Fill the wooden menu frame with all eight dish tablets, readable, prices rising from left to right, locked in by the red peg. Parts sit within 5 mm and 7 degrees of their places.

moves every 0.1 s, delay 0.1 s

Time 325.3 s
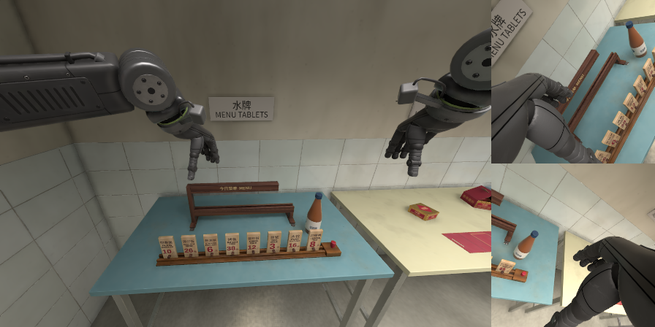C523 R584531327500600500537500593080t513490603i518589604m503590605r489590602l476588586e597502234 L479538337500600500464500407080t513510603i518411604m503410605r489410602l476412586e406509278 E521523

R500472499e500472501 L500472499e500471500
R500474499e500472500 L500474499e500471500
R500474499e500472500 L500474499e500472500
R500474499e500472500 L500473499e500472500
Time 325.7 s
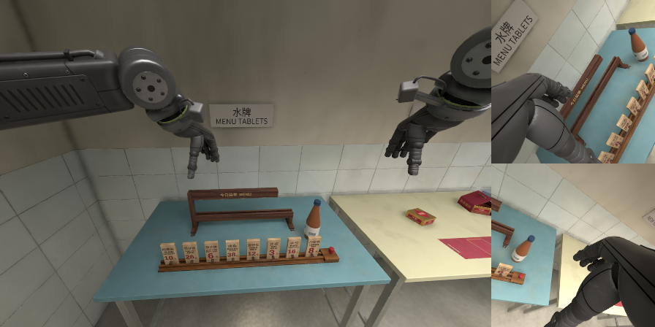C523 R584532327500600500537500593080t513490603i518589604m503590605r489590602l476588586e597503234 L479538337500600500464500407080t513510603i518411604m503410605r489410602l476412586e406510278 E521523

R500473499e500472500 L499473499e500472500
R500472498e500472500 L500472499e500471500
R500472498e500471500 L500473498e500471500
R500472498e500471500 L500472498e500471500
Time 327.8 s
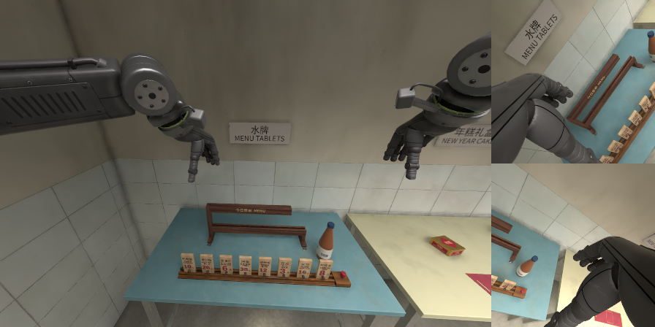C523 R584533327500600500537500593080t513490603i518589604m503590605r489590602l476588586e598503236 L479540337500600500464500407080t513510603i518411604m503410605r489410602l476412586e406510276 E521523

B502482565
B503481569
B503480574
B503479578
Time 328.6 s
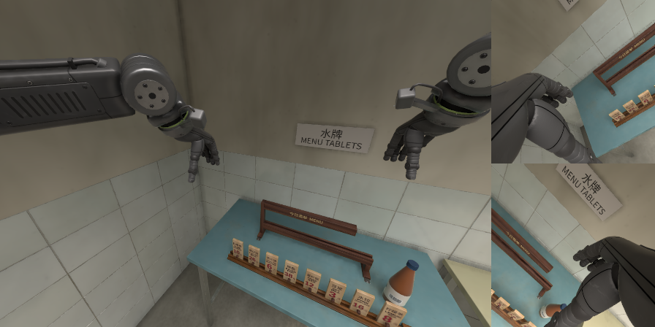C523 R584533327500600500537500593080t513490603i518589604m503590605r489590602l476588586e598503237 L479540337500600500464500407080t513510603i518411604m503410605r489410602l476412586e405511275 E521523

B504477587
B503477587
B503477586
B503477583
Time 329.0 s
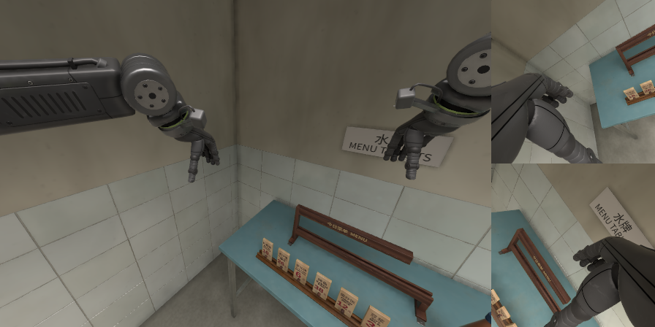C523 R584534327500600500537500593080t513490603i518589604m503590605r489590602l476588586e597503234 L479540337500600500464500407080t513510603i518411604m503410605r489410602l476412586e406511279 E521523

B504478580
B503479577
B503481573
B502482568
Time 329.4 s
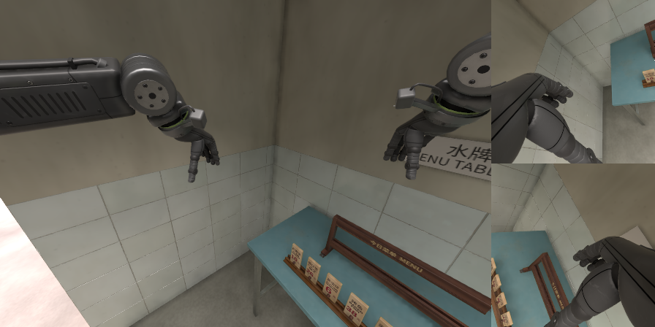C523 R584534327500600500537500593080t513490603i518589604m503590605r489590602l476588586e597503236 L479540338500600500464500407080t513510603i518411604m503410605r489410602l476412586e405510276 E521523

B502483563
B502484557
B502486550
B502489543
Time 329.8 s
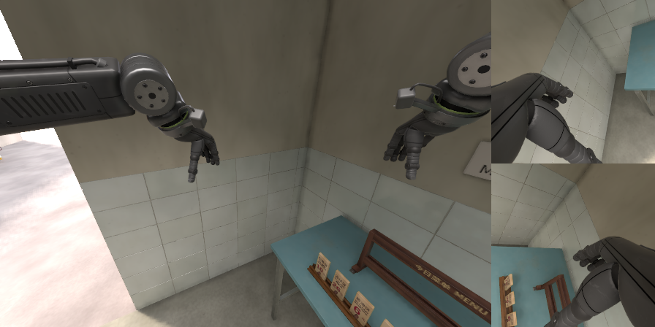C523 R584533327500600500537500593080t513490603i518589604m503590605r489590602l476588586e598503236 L479540337500600500464500407080t513510603i518411604m503410605r489410602l476412586e406511277 E521523

B501491536
B501492529
B500494521
B500496513
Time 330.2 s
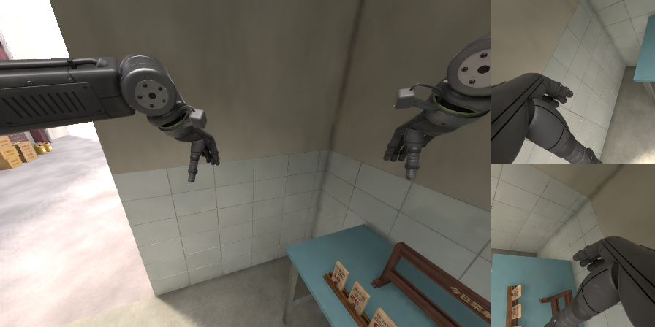C523 R584533327500600500537500593080t513490603i518589604m503590605r489590602l476588586e597503234 L479540337500600500464500407080t513510603i518411604m503410605r489410602l476412586e406511278 E521523

hold
hold
hold
hold
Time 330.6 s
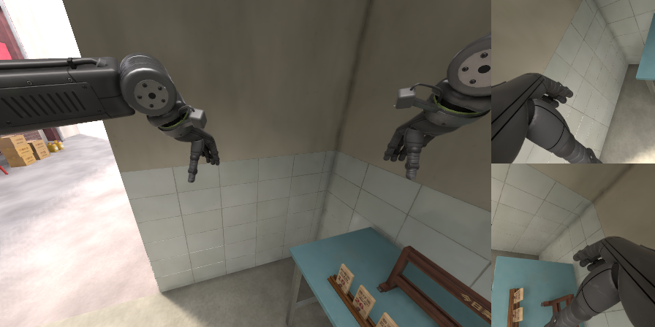C523 R584533327500600500537500593080t513490603i518589604m503590605r489590602l476588586e597503234 L479540337500600500464500407080t513510603i518411604m503410605r489410602l476412586e406510279 E521523

hold
hold
E491504
E468513
E435526
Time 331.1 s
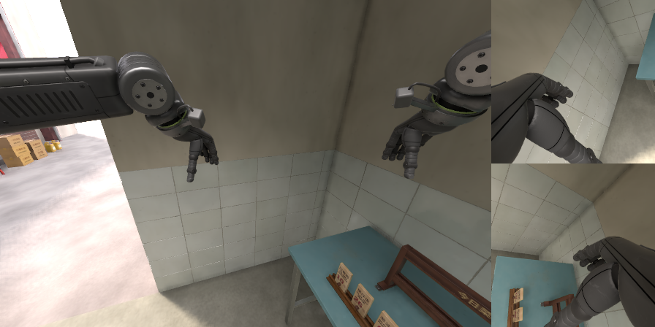C524 R577533332500600500531500595080t513490603i518589604m503590605r489590602l476588586e596503240 L472540336500600500470500405080t513510603i518411604m503410605r489410602l476412586e403510272 E517524

E401540
E374551
E358558
E356558
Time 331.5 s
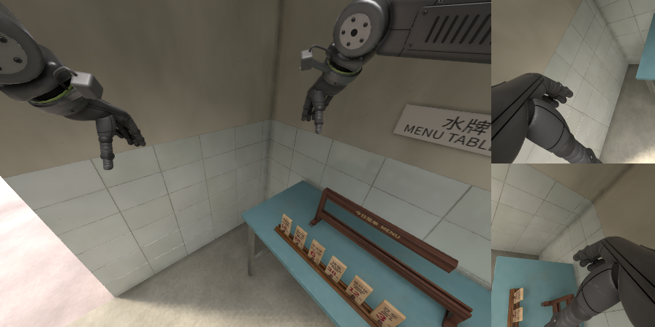C536 R515528357500600500480500598080t513490603i518589604m503590605r489590602l476588586e577498286 L422535308500600500520500402080t513510603i518411604m503410605r489410602l476412586e393505219 E488536

E369553
E395543
E431528
hold
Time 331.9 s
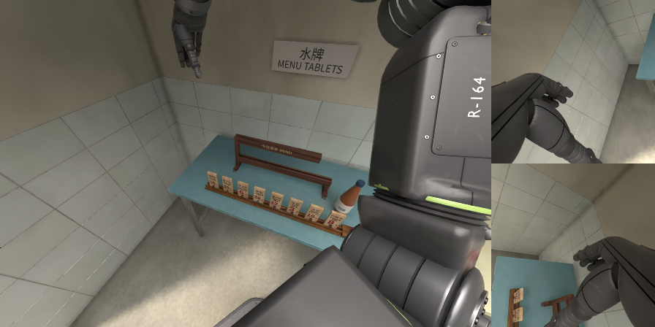C546 R463524353500600500442500582080t513490603i518589604m503590605r489590602l476588586e548494313 L397531271500600500558500418080t513510603i518411604m503410605r489410602l476412586e405501178 E464546

hold
hold
hold
hold
hold
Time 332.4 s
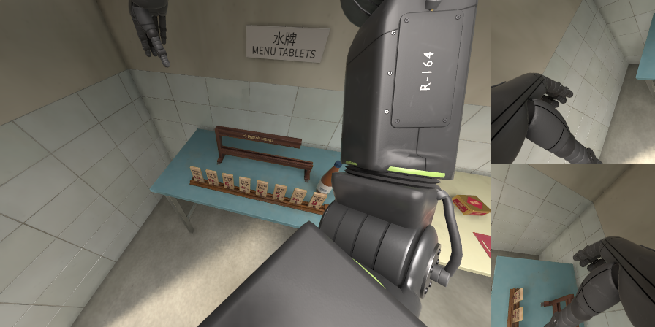C547 R456524351500600500438500579080t513490603i518589604m503590605r489590602l476588586e544494315 L395531266500600500562500421080t513510603i518411604m503410605r489410602l476412586e408501173 E461547

hold
R500501499
R498502497499499501500
R493505493498498501500
R488508489497496502500e493507509
R482511484496495503500e490512513
R477514480494493504500e488516517
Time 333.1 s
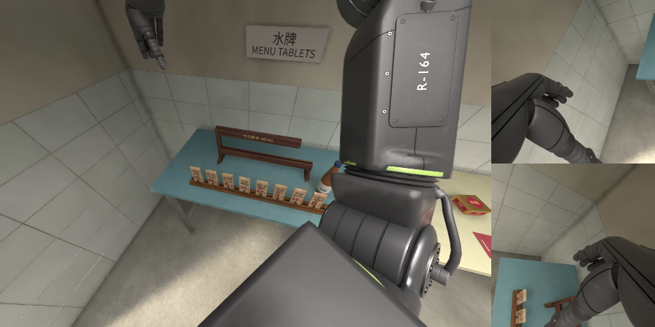C547 R453525349499600498436501577080t513490603i518589604m503590605r489590602l476588586e542495317 L395531266500600500562500421080t513510603i518411604m503410605r489410602l476412586e408501173 E461547

R473515475492492506500e486520519
R470516471490491508500e485524522
R468515467487491509500e483529525
R468514464485490511500e483534527
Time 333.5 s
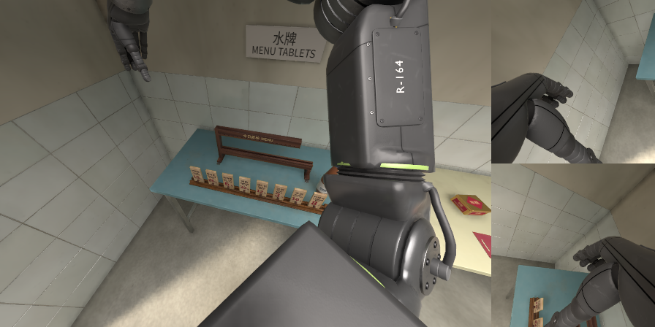C547 R444530341493599489430503571080t513490603i518589604m503590605r489590602l476588586e537502324 L395531266500600500562500421080t513510603i518411604m503410605r489410602l476412586e408501173 E461547

R470511464483491513500e483540528
R472507464481491515500e484546528
R476504467479492517500e484553528
R480503470478492517500e484560527
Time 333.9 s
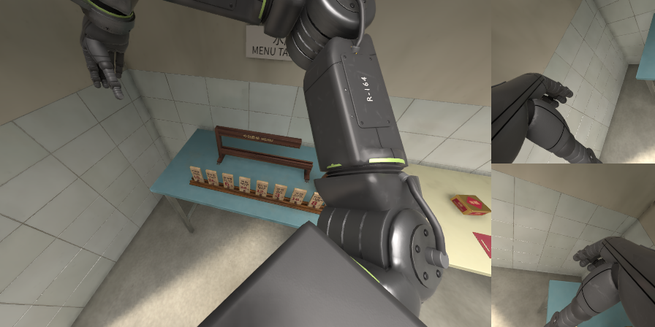C547 R434533329482594470422505563080t513490603i518589604m503590605r489590602l476588586e532516333 L395531266500600500562500421080t513510603i518411604m503410605r489410602l476412586e408501173 E461547

R484506475478492517500e484565524
R487511479479491517500e485574521
R490518482482491517500e486580516
R494524486484491517500e485585510
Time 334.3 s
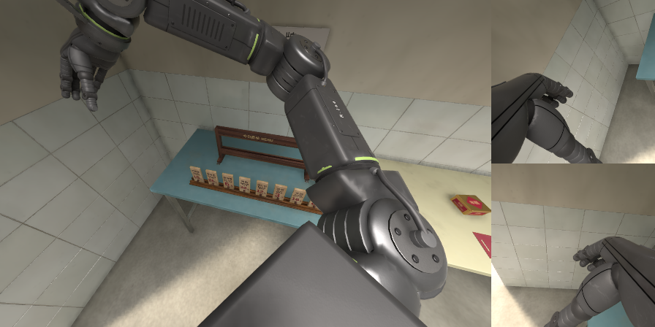C547 R427535319469578446415503553080t513490603i518589604m503590605r489590602l476588586e527538340 L395531266500600500562500421080t513510603i518411604m503410605r489410602l476412586e408501173 E461547

R498528492486493517500e489590502
R503531500487496518500e492593494
R508533510488500518500e498594486
R514536521488506518500e506594478
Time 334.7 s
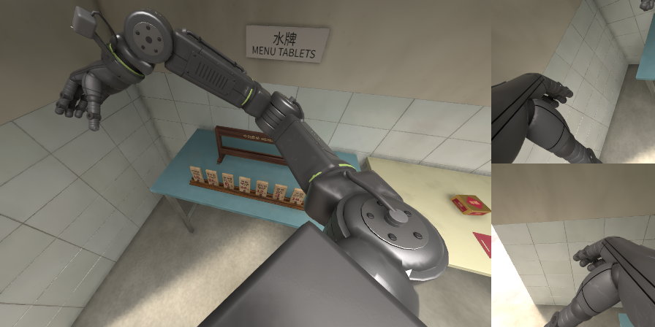C547 R426542317460564434412495548080t513490603i518589604m503590605r489590602l476588586e524566339 L395531266500600500562500421080t513510603i518411604m503410605r489410602l476412586e408501173 E461547

R521541532488511517500e513593469
R530547542488517515500e520590461
R539555550488521513500e526585453
R549564556489525509500e532578446
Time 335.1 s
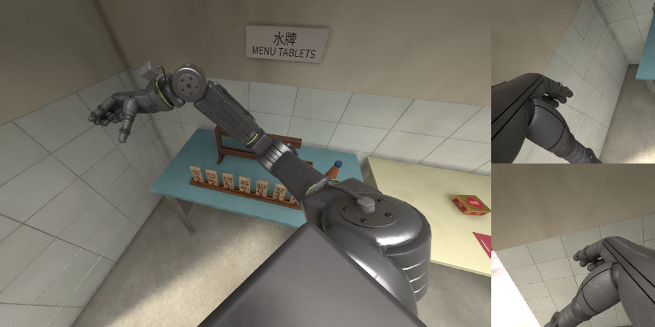C547 R434556330439544434423485562080t513490603i518589604m503590605r489590602l476588586e530595328 L395531266500600500562500421080t513510603i518411604m503410605r489410602l476412586e408501173 E461547

R559572558490529504500e537570441
R570579556492532500500e541560436
R580585551493533495500e544551433
R590587544495534491500e546541431
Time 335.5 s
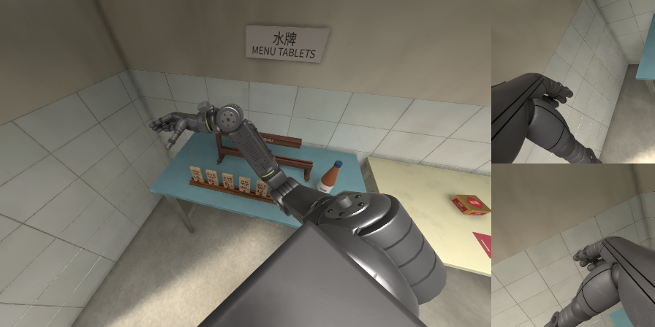C547 R453579349419536454448490585080t513490603i518589604m503590605r489590602l476588586e542616309 L395531266500600500562500421080t513510603i518411604m503410605r489410602l476412586e408501173 E461547

R598587535496533486500e547531431
R605583526497532483500e547521431
R608577516497530480500e546513434
R609569507498528478500e544505437
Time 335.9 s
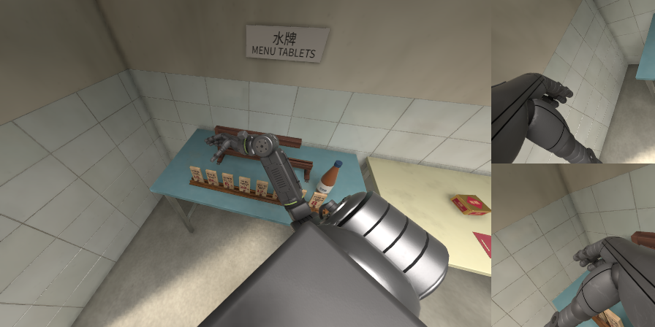C547 R481603359413545480477499597080t513490603i518589604m503590605r489590602l476588586e557625286 L394531266500600500562500421080t513510603i518411604m503410605r489410602l476412586e408501173 E461547

R607559499498526477500e541499442
R602549493499523477500e537494446
R595539489499520477500e533491452
R586530486499516479500
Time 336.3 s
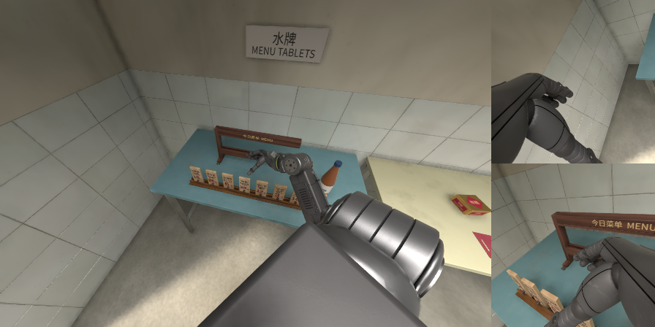C547 R515622360424565502506503600080t513490603i518589604m503590605r489590602l476588586e569624268 L394531266500600500562500421080t513510603i518411604m503410605r489410602l476412586e408501173 E461547

R576523485499514480500
R563516486499511483500
R550511488499509486500
R536507490499506490500
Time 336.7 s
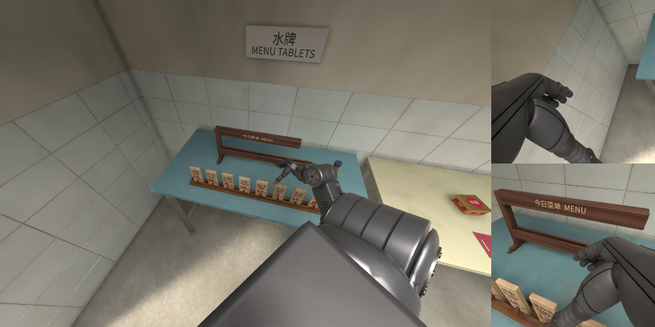C547 R540630356441580512522501598080t513490603i518589604m503590605r489590602l476588586e576620257 L394531266500600500562500421080t513510603i518411604m503410605r489410602l476412586e408501173 E461547

R523504493500504493500
hold
hold
R501501500
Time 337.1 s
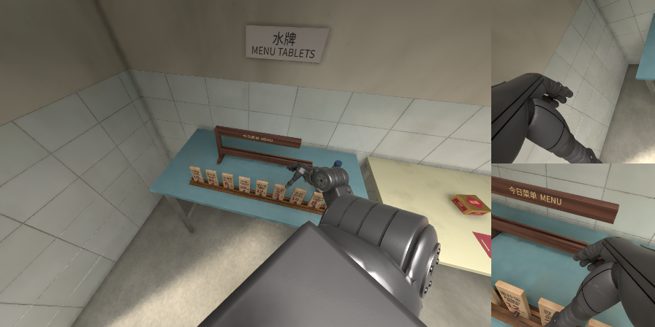C547 R548631354448584515526500596080t513490603i518589604m503590605r489590602l476588586e578619254 L394531266500600500562500421080t513510603i518411604m503410605r489410602l476412586e408501173 E461547

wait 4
R500502499
hold
hold
hold
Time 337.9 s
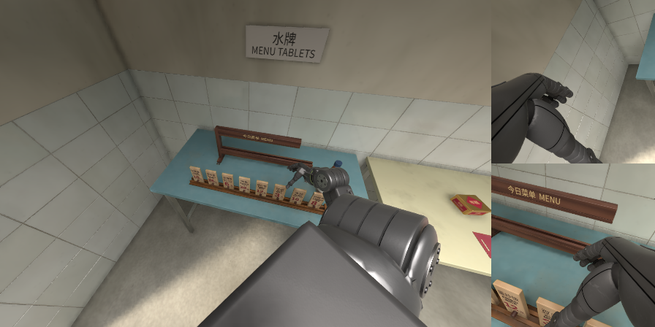C547 R548631354448584515526500596080t513490603i518589604m503590605r489590602l476588586e578619254 L394531266500600500562500421080t513510603i518411604m503410605r489410602l476412586e408501173 E461547

R494513500t500502501i500498501m500497500r500497500l500498501e500500499
R489526501t500508501i500492501m500492500r500492500l500494503e503498497
R488539501t500511501i500488501m500488500r500488500l500492504e500499495
R490545501t500512500i500488500m500488500r500488500e502497495
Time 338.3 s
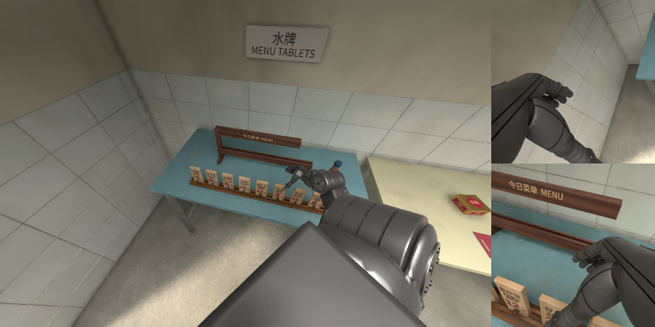C547 R545637354448584515526500596073t513496605i518581606m503583605r490583602l476583588e578619253 L394531266500600500562500421080t513510603i518411604m503410605r489410602l476412586e408501173 E461547

R495544500t500512500i500489500m500488500r500488500l501494503e505496496
R498538499t500512500i500489500m500488500r500488500l501491502e505496498
R500525499t500514500i500488500m500488500r500488500l500487502
Rt500513500i500489500m500488500r500488500l500486501
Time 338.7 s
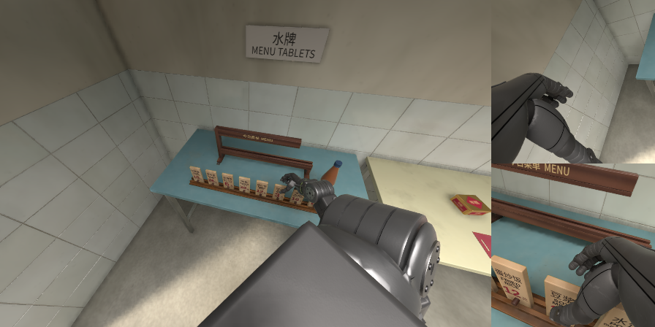C547 R544650354447584515526500597044t513511605i518567606m503568605r490568602l477572592e579618252 L394531266500600500562500421080t513510603i518411604m503410605r489410602l476412586e408501173 E461547

Rt500511500i500490500m500489500r500490500l500488500
Rt501508498i500494499m500497499r500494500
Rt500499500i500498500m500498500r500498500l500500499
Rt500501500i500498500m500498500r500499500l500498500
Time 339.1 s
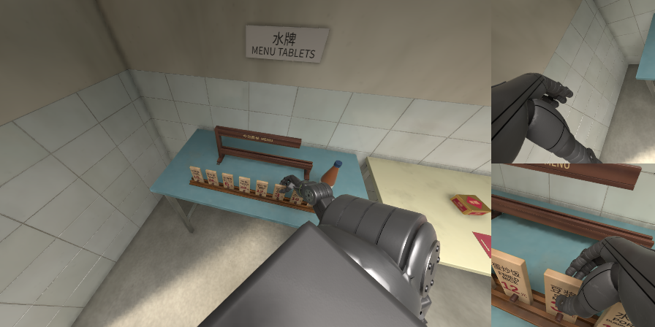C547 R544651354448584515526500596025t513521604i518558605m503560605r490559602l477561592e579618252 L394531266500600500562500421080t513510603i518411604m503410605r489410602l476412586e408501173 E461547

Rt500502500i500498500m500498500r500495500l500494500
Rt500503500i500496500m500496500l500495500
Rt500504500i500495500m500495500r500495500l500495500
Rr500495500l500495500
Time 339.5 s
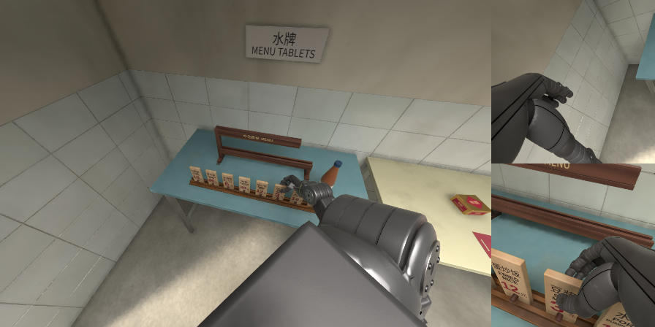C547 R544651354448584515526500596020t513523604i518555605m503556605r490554602l477556592e579618252 L394531266500600500562500421080t513510603i518411604m503410605r489410602l476412586e408501173 E461547

Rt500503500i500495500m500495500r500495500
Rt500503500i500495500m500495500r500495500l500495500
Rt500503500i500495500m500495500r500494500l500495500
Rt499503500i500495500m500495500r500494500l500495500
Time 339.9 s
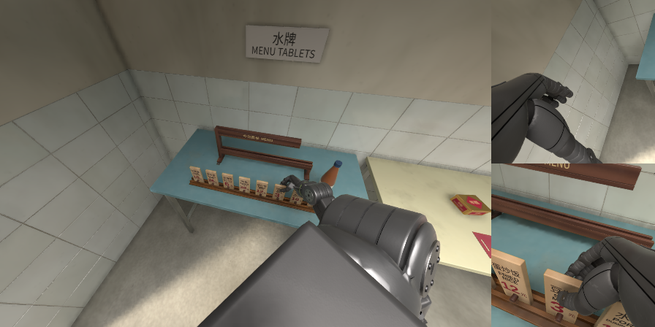C547 R544651354448584515526500596011t513526604i518549605m503550605r490548602l477550592e579618252 L394531266500600500562500421080t513510603i518411604m503410605r489410602l476412586e408501173 E461547

Rt499504500i500495500m500495500r500494500l500495500
Rt500499500i500494500m500495500r500500499l500495500
Ri500497500m500495500
Rt500506498i500498498m500500499r500498499l500496500
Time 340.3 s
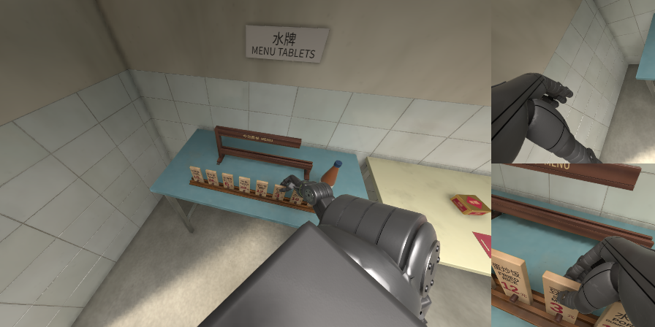C547 R544651354448584515526500597008t513524605i518545606m503545606r489546602l476544592e579618252 L394531266500600500562500421080t513510603i518411604m503410605r489410602l476412586e408501173 E461547

Rt501513497i500496498m500500499r500499500
Rt501517495i500496497m500500498
R500493500t501515496i499494498m500498499r501498499
R500479500t501513496i499492497m500496498r501497499
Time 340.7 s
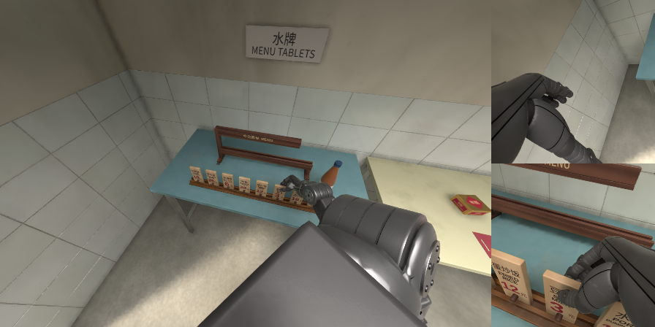C547 R544651354448584514526500597006t513528604i518546606m503547605r489546603l476542592e579618252 L394531266500600500562500421080t513510603i518411604m503410605r489410602l476412586e408501173 E461547

R503465504
R507456510
R515454520
R523456532
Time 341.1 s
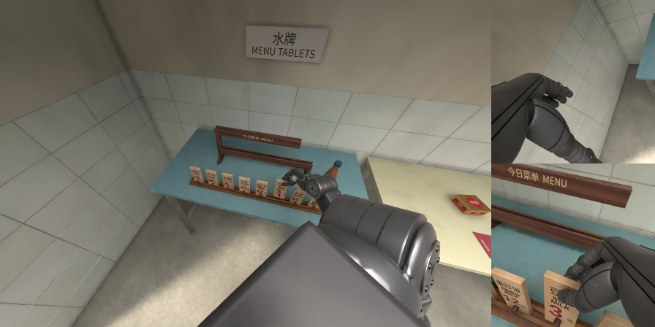C547 R546638357448584515526500596006t513527604i518546606m503546605r490545602l476542592e583616257 L394531266500600500562500421080t513510603i518411604m503410605r489410602l476412586e408501173 E461547

R532461539500498500500
R540467542501497500500
R548474540502497500500
R555483537503497500500
